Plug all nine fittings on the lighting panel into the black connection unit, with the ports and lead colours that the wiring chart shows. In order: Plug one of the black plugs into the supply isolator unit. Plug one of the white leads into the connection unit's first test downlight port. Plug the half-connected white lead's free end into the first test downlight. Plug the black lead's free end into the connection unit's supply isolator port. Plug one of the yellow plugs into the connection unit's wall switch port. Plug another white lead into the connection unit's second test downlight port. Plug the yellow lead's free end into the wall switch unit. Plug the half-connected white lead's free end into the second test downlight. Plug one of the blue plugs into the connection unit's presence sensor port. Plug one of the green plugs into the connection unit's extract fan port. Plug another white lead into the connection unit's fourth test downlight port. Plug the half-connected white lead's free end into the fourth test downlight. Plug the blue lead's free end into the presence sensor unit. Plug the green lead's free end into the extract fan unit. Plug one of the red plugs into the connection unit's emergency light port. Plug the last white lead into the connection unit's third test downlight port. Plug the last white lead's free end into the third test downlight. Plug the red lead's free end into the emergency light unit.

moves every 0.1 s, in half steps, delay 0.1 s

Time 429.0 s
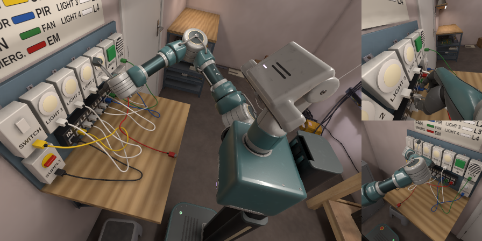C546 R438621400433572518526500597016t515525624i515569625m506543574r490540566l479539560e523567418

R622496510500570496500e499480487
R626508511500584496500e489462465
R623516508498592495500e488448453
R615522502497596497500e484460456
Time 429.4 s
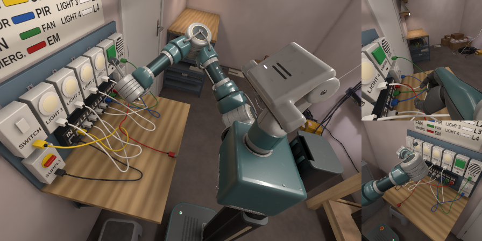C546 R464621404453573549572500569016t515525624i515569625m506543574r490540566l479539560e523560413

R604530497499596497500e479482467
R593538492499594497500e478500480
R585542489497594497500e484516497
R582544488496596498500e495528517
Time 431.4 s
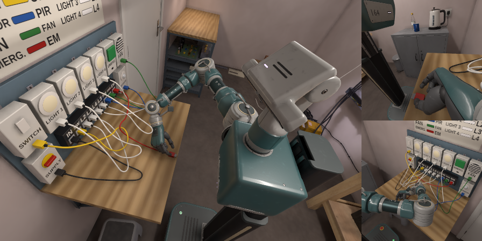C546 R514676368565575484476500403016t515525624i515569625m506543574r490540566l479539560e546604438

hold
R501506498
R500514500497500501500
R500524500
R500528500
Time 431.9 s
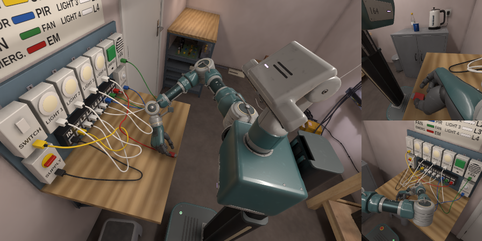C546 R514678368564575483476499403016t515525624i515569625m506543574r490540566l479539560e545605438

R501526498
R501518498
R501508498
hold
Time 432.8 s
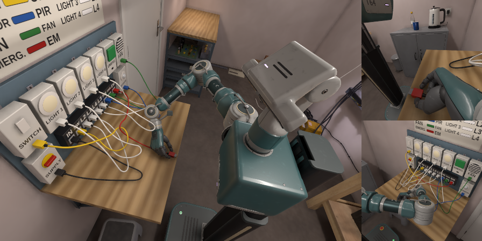C546 R513683368564575483476499403012t515528624i515566625m506543574r490540566l479539560e544607438

R505464533500488500500t500501500i500497500
R507462560503474499500t501510497i502489497m500500499r500500499l500500499
R504456582503456499500t502522492i504479492m500500497r500500497l500500497
R498448595503444499500t503530488i505471487e475476491
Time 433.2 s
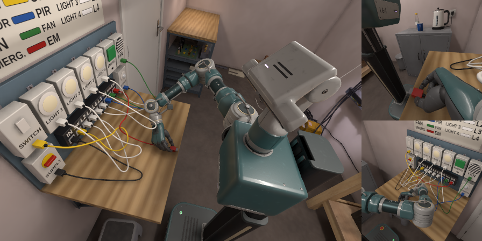C546 R514676378566575492488499401009t515530624i516564625m506543573r490540566l479539559e546604439

R490442594501436498500t503529488m500500497r500500497e462474488
R484440587501432498500t504529488i504471487m500500497r500500497l501501498e459470484
R480440576501432498500m500500497l501501498
R477442568503432499500m500500497r500500497l501501498
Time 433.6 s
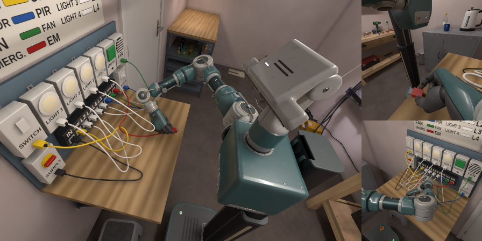C546 R513666396564575516526499403007t515531624i516563625m506543570r490540562l479539556e541599437

R473442558500432500500m500500497r500500497l500500498
R471446553500430500500e454442471
R470446550503430499500m500500497r500501497l500500498e452408460
R469444547503432499500e461398455
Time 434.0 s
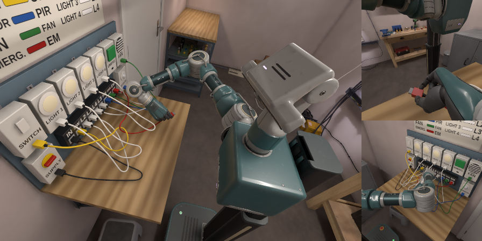C546 R506654412546576546572499430007t515531624i515563625m506543566r490540559l479540554e531587431

R469446546501432498500e478414460
R470450544500432500500m500501498r499501499l500501499e492430468
R469454541502432501500e502446479
R469456537502432501500e513460490
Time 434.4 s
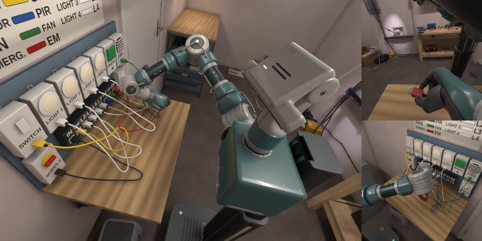C546 R498643422520576562596499471007t515531624i515563625m507544563r490541557l479541552e529572424

R468458534501432498500r500502499l500501499e522470499
R466460533500432500500e533478505
R466460533502432501500e543482512
R466460533502432501500e552484516
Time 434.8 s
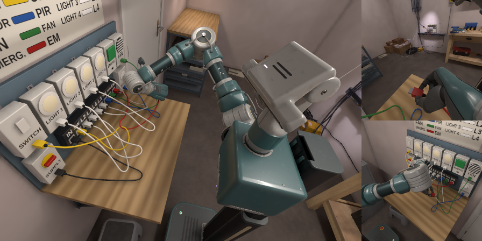C546 R490635430489576564598499518008t515531624i515563625m507545563r490543556l478542551e536566425

R463462534500434500500e558494523
R457466534500434500500e563510530
R450472535502434501500e565530537
R444476534502432501500e565552541
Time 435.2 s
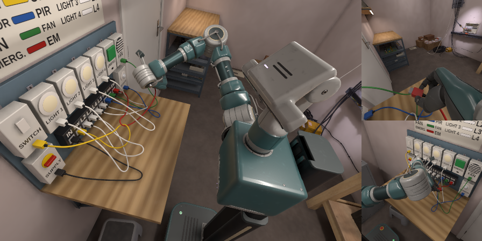C546 R480628437461576552580499561008t516531624i515563625m507544563r490543556l478542551e548568431

R437478536502432501500e562572544
R427482538502434501500e552582540
R408490541500440500500e525574528
R394496539498446499500e496552514
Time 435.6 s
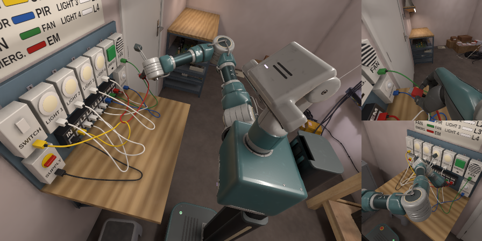C546 R465625444443577528544499590008t516531624i515563625m507544563r490543556l478542551e557581438

R394502533498462499500e467528501
R405504522500478500500
R429502513499490502500
R454500506
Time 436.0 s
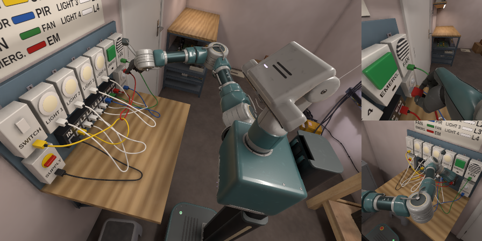C546 R446626450439578514523500597008t517531624i515563625m507544563r490543556l478542551e550584437

R480498502t501529488m500501500
hold
R501498498
hold
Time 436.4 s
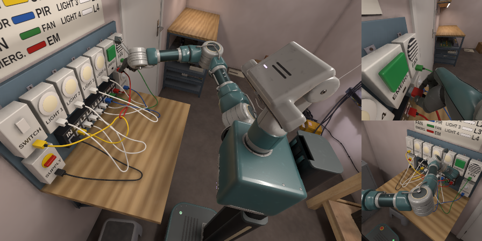C546 R440626451438578513521501598008t516531624i515563625m507545563r490543556l478542551e546583436

hold
hold
hold
R499498497501498498500
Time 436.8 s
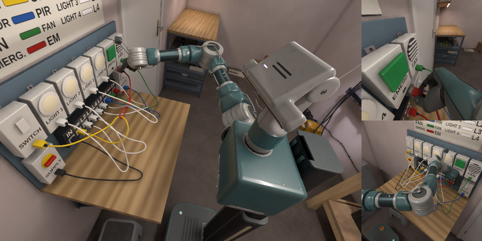C546 R440626451438577513521501598008t516531624i515563625m507545563r490543556l478542551e546583436

R496498498501498494500t500527489i505473488
R494498499500500491500t500526490i505474489
R494496499498500488500t500525491i504475490
R494496499497500486500t500524491i504476490
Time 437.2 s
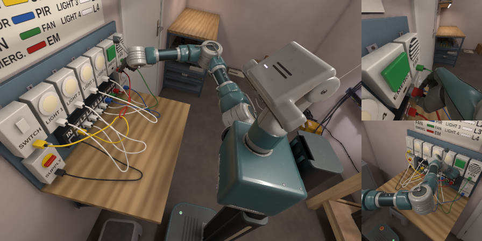C546 R439626451441580512521500598008t516531624i515563625m507545563r490543556l478542551e544582435

R494496499497500486500
R494496499498500490500t505524491i496478490
R494496498499498493500t506524491i504478491
hold
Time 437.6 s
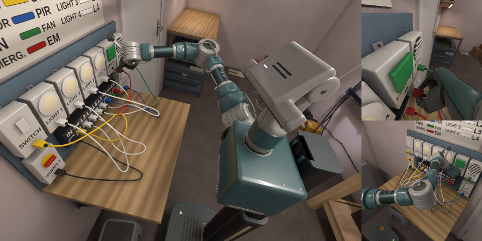C546 R437625451449585510521501598009t513530624i515562625m507545563r490543556l478542551e539580433

Rt504524491
hold
hold
hold
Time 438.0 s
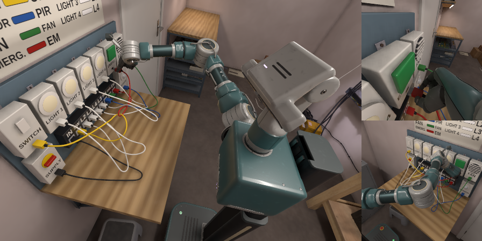C546 R437625451450586510520500598009t516530624i515562625m507545563r490543556l478542551e539580433

hold
hold
hold
hold
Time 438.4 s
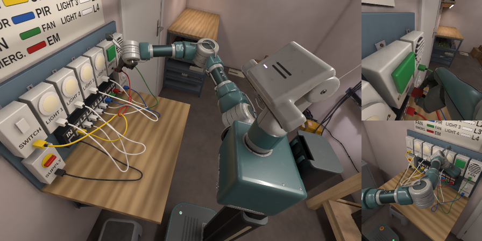C546 R437625451450586510520500598009t516530624i515562625m507545563r490543556l478542551e539580433

hold
hold
hold
R501498498503496499500
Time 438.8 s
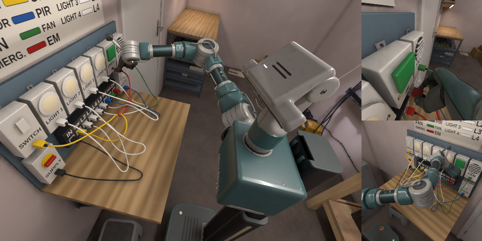C546 R437625451450586510520500598009t516530624i515562625m507545563r490543556l478542551e539580433

R498496499505494498500t501524491i504479492
R496496498508492497500
R496496498508492497500
R496496498505494498500
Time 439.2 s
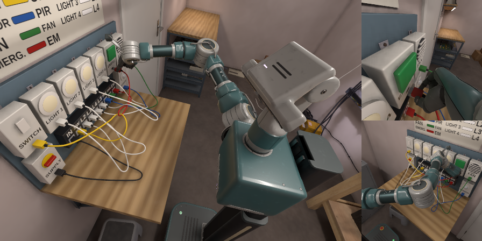C546 R436625452451586511516496599009t516530624i516562625m507545563r490543556l478542551e539580433

R496498498
R492498499
R491498500
R494498499
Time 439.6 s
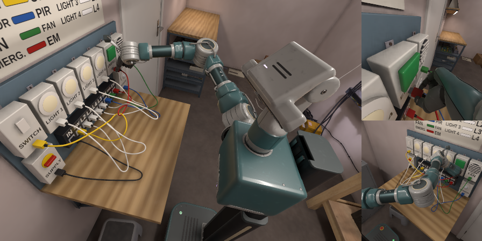C546 R435625452451586511514495599009t515530624i516562625m507545563r490543556l478542551e538580432

hold
hold
hold
hold
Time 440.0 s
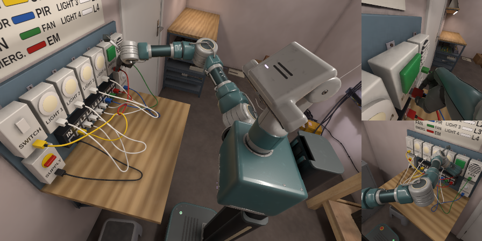C546 R435625452451586511514495599009t514531624i516562625m507545563r490543556l478542551e537580432

R499500497502498510500t504528489i504475489
R500500496505498518500t505535484i506468484
R502502496506500522500t505536483i506467483
R497500497504500521500t506537483i507466483
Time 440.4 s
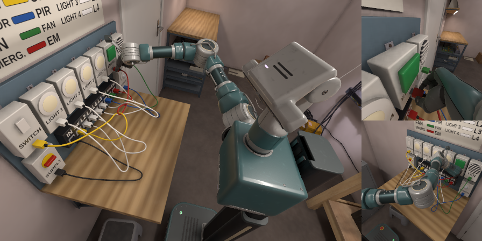C546 R434625452445582513514494599008t514531624i515562625m507545563r490543556l478542551e540582434

R493500495503498514500
R488498493
R481498488
R476498485
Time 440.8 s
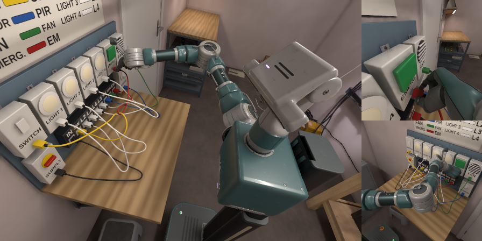C546 R434625452438578514515494599008t514532624i515563625m507545563r490543556l478542551e541583434

R475500483
R471500481
R469502480t505535483i507464481
R468502479e481492489
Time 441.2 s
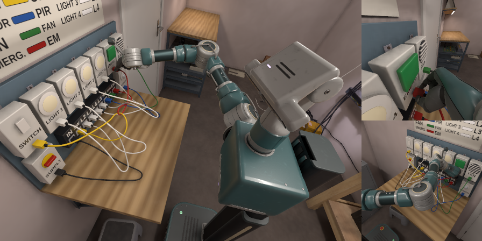C546 R433625451439578515516494599006t513534623i515565626m507545563r490543556l478542551e538582433

R469502480
R475502483499496502500
R484502491t508529486i508457481
R496500500
